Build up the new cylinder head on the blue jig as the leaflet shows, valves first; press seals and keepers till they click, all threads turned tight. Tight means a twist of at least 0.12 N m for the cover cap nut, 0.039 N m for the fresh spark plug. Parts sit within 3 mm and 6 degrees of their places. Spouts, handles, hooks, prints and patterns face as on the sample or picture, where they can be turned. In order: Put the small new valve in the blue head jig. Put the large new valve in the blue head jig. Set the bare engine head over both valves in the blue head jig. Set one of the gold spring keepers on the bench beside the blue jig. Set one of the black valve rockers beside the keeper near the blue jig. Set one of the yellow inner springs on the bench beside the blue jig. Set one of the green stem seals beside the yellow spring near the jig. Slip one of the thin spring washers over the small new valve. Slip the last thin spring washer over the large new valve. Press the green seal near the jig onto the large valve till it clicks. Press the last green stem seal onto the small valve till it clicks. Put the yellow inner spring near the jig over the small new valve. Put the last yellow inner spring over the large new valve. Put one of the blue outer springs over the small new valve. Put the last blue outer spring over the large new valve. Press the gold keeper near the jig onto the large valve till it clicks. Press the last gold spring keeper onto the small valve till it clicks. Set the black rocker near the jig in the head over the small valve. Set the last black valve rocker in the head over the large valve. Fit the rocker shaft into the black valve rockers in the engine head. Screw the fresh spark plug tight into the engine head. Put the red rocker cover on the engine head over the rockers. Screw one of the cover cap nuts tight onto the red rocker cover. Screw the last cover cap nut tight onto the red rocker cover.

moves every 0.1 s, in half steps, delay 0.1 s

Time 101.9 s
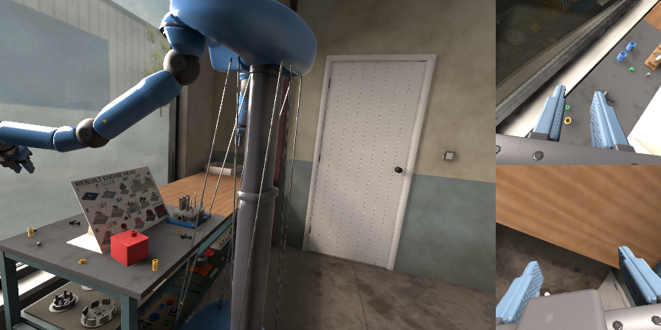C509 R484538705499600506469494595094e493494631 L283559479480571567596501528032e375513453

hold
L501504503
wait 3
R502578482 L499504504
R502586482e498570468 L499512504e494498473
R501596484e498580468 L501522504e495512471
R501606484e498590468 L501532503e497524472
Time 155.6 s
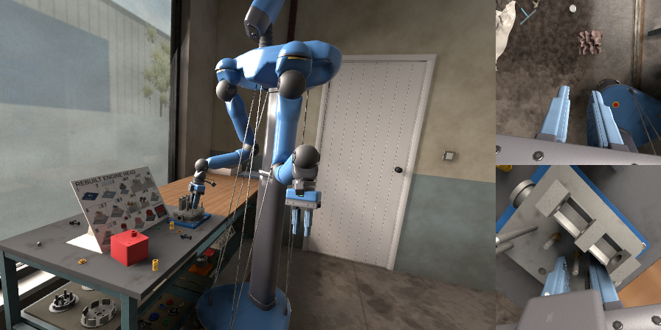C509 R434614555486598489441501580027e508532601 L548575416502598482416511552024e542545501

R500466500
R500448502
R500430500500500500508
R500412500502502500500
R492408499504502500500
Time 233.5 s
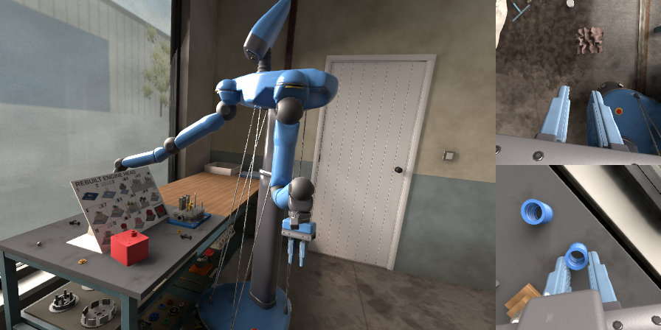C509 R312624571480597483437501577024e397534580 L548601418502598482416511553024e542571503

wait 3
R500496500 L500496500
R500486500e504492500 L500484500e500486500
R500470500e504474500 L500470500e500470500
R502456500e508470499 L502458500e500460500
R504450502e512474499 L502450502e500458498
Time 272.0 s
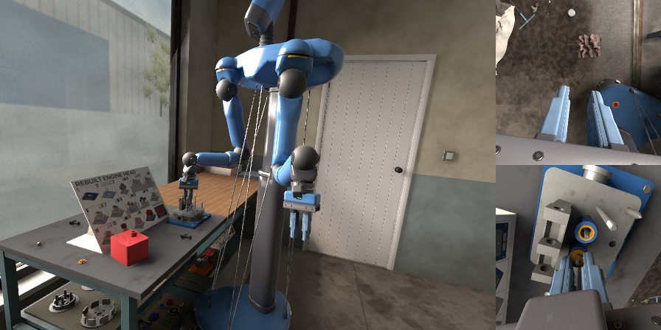C509 R430605544499600500598501518014e493539591 L545575410501598482416511554024e540545495

R500516500
R500508500
R500502500
R500500500
hold
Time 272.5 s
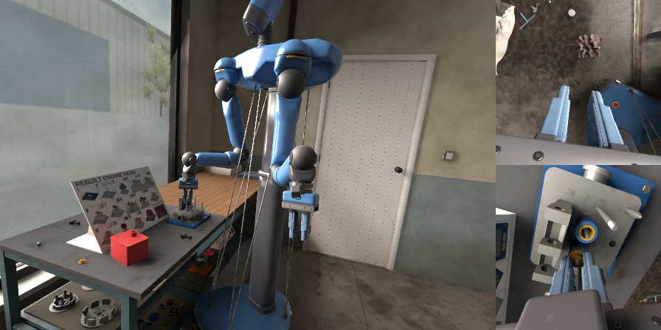C509 R430605544500600500598500518014e493539592 L544575410502598482416511554024e540545495

hold
R500508500
R500514500
R500522500
R500530500
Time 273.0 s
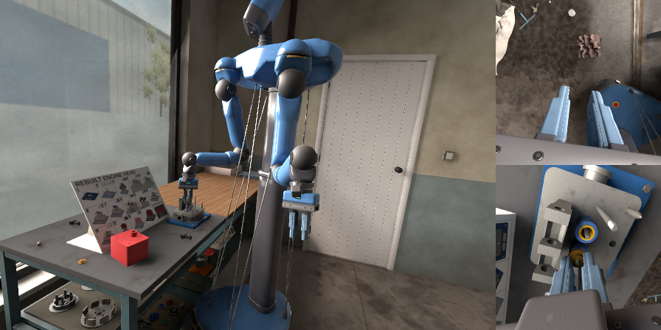C509 R430605544500600500598500518014e493539592 L544575410502598482416511554024e540545495

R500536500
R500540500
hold
hold
R500530502
R500518502
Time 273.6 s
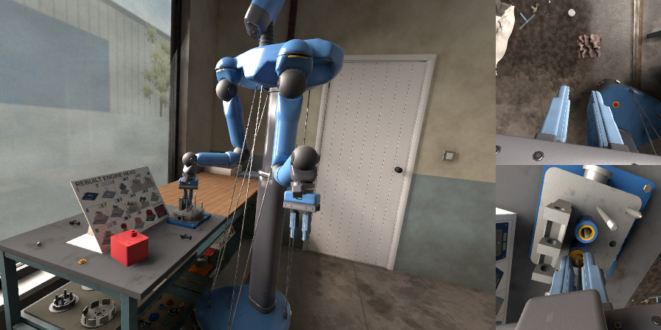C509 R430605544499600500598501518014e493539591 L545575410501598482416511554024e540545495

R500510502
R500502500
hold
hold
R500502500
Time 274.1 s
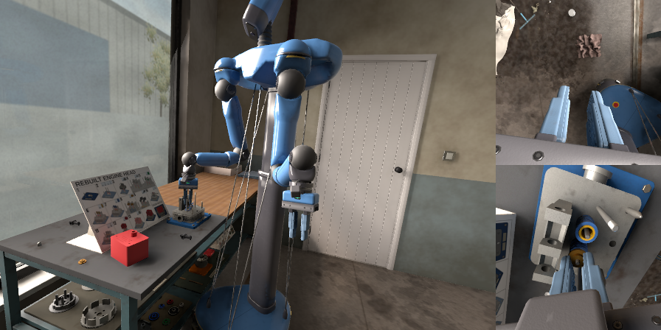C509 R430605544500600500598500518014e494539592 L544575410502598482416511554024e540545495

hold
R500502500500500500510
R500502500500500500504
hold
hold
hold
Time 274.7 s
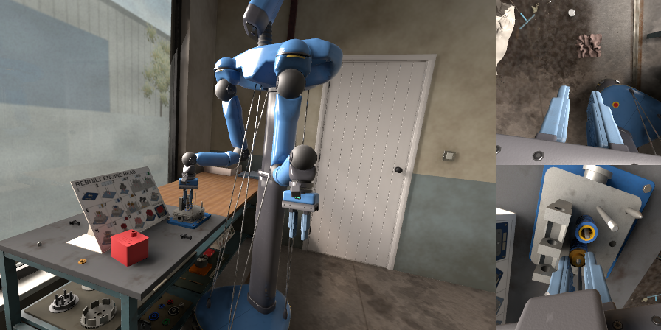C509 R430605544500600500598500518022e494539592 L544575410502598482416511554024e540545495

hold
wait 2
R500486500
R500468500500500500503
R500444500
R496430496500498500500
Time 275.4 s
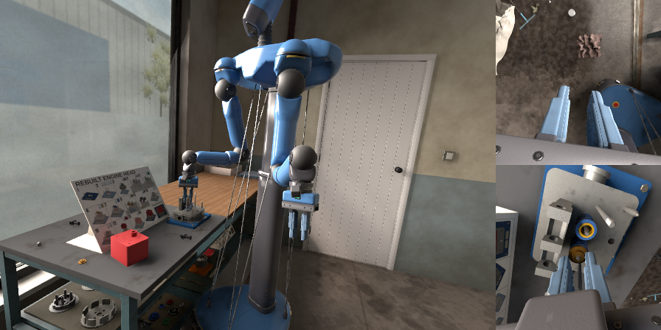C509 R430601544500600500598500518018e494539592 L544575410502598482416511554024e540545495

R473438475500488500500
R449460449500478498500
R431486432502472498500
R424504427502470500500
R422512425500470500500
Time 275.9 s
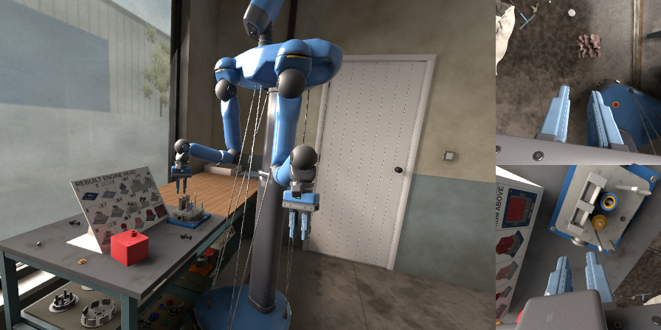C509 R420589534500600500595500531021e482543583 L544575410502598482416511554024e540545495

R424512425500470500500
R426512427498470502500
R427512429498470502500
R429510431500472500500
R433510436500474500500
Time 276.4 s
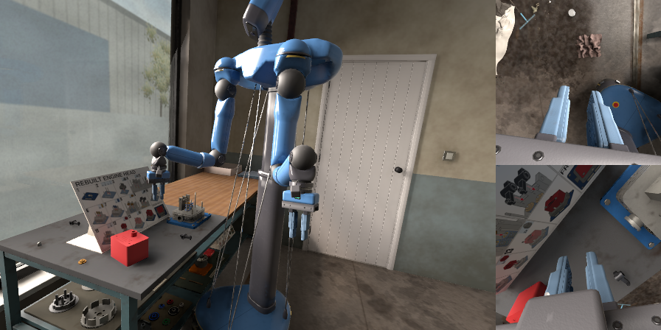C509 R399592514500600500582500557021e460545565 L544575410502598482416511554024e540545495

R445508447498478500500
R456506458498482502500
R471504471500490502500
R482502482500496500500
R491500491
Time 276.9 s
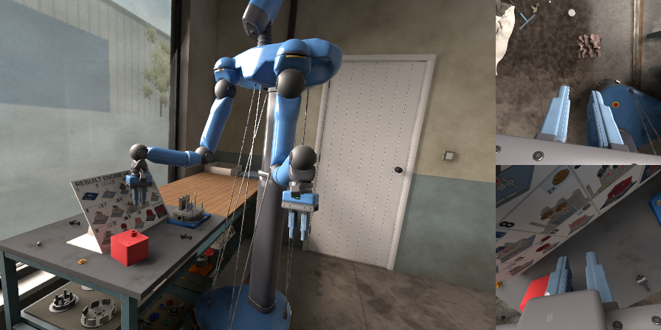C509 R385595501500600500570500571021e446540553 L544575410502598482416511554024e540545495

hold
hold
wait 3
R502500502
hold
hold
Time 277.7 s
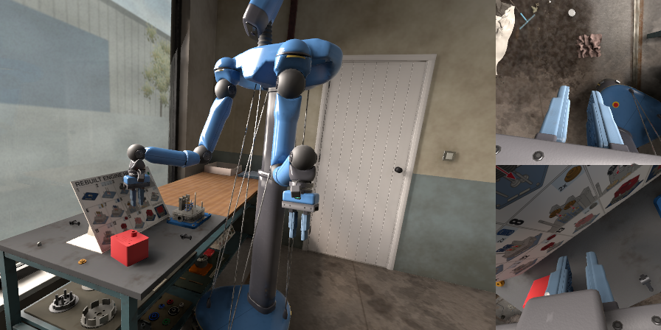C509 R384595500500600500570500572021e444540552 L544575410502598482416511554024e540545495

hold
B502501501
B507503505
R500500498 B514507511
B521510517
B527513521
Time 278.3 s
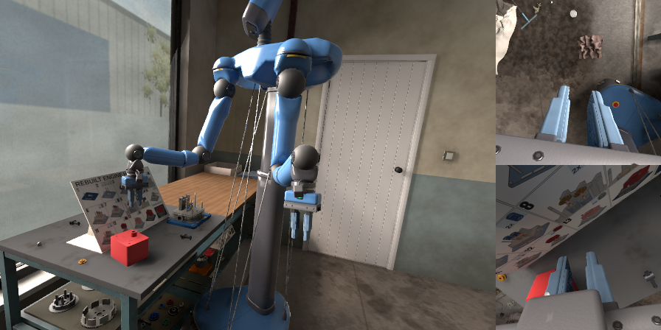C509 R384594493500600500568500573021e443540548 L546575407502598482415511552024e539545492

B532515524
B534516526
B534517527
B532516526
B529514523
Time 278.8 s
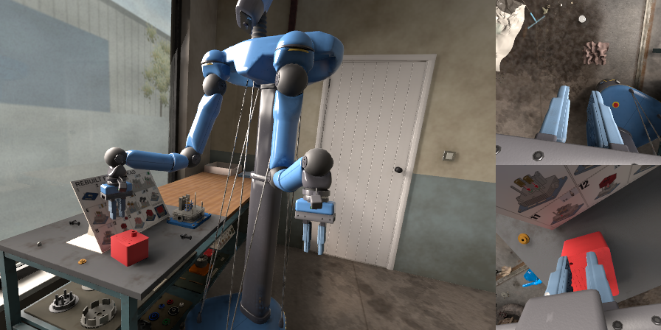C509 R382595461500600500561500579021e436540523 L551575390504598483411511543024e537545477

B524512520
B519509515
B513506510
hold
hold
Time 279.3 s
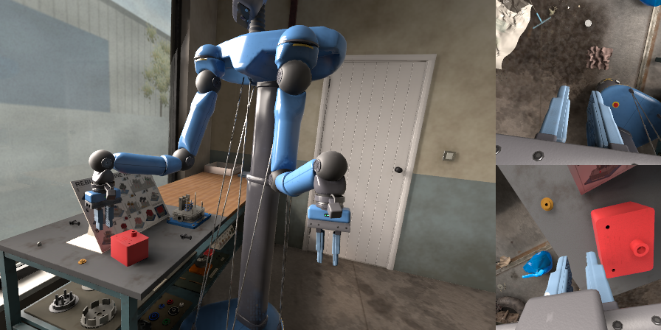C509 R383595441500600501556499583021e433540505 L556576381505598483408511538024e537545465

hold
hold
hold
hold
hold
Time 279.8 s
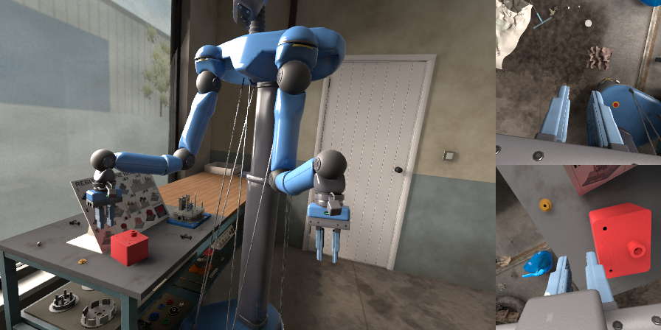C509 R383595443500600500556500583021e433540505 L556575383505598483408511538024e537545465

hold
hold
hold
R490512501
R478528496
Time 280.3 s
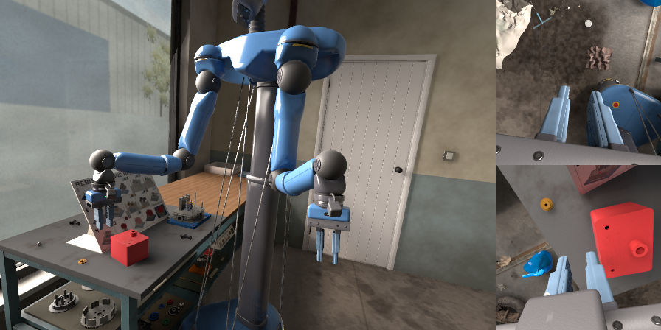C509 R383595442500600500556500583021e433540505 L556575382505598483408511538024e537545465

R462546493
R450560492
R446570492
R444572492498498502500
R456566495
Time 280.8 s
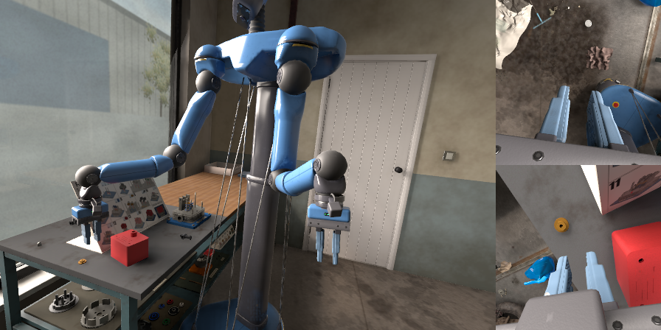C509 R371611441501600500556499583021e425536499 L556575382505598483408511538024e537545465

R468554496
R482540497
R492526497
R498514500
hold
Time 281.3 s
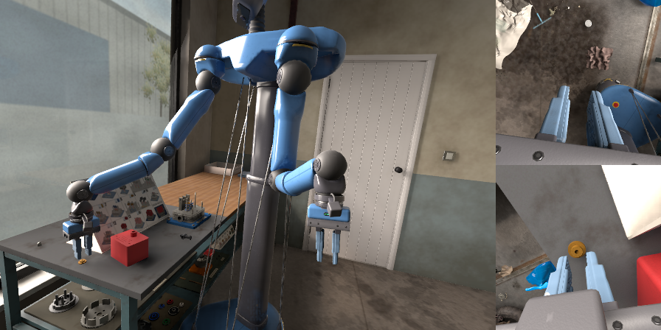C509 R365623440500600500555500583021e416529491 L556575382505598483408511538024e537545465

hold
hold
R498508500
R498516498502500500500
R498516498
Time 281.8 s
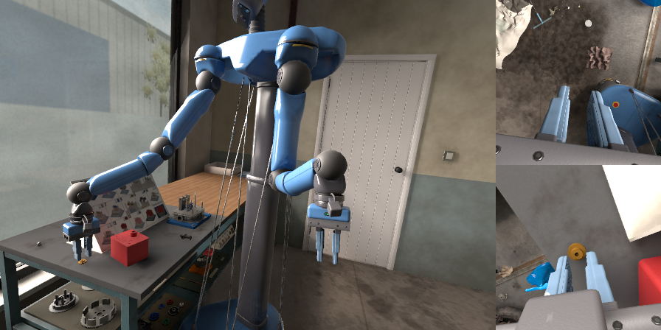C509 R365624440500600500555500583021e415528491 L556575382505598483408511538024e537545465

R500514500
R500512500
R502510500
R500504500
hold
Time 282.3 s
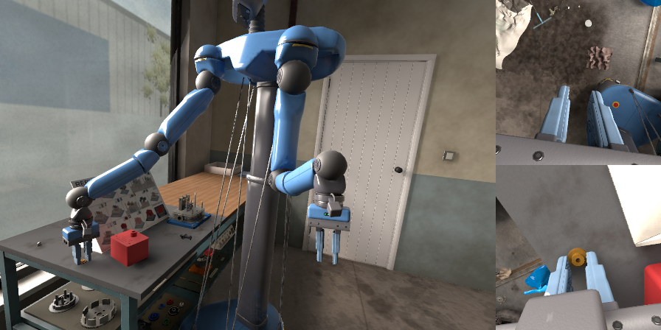C509 R365628439500600500555500583021e411524487 L556575382505598483408511538024e537545465

hold
R502500500500500500479
hold
hold
R500500502
hold
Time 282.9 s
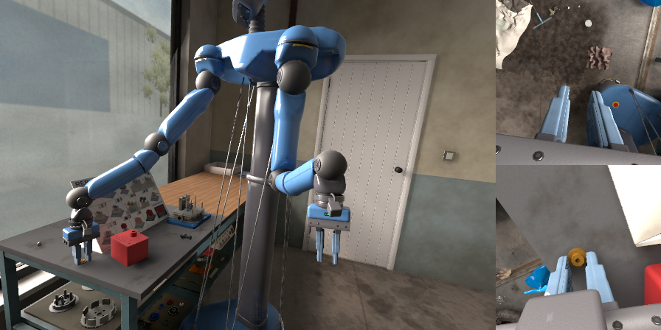C509 R365628439500600500555500583021e411524487 L556575382505598483408511538024e537545465

hold
hold
hold
R500486500500494500500
R500470500500488500500
R502448498500482500500
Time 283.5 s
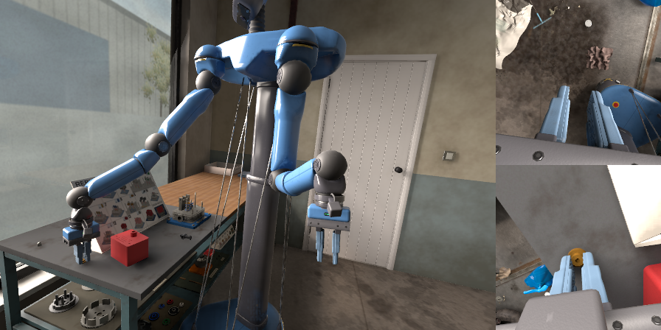C509 R365627440500600500554500584013e413525488 L556575382505598483408511538024e537545465

R508430499500476500500
R514418501500470500500
R522412502500468498500
R536416499502466498500
R550426498502466500500
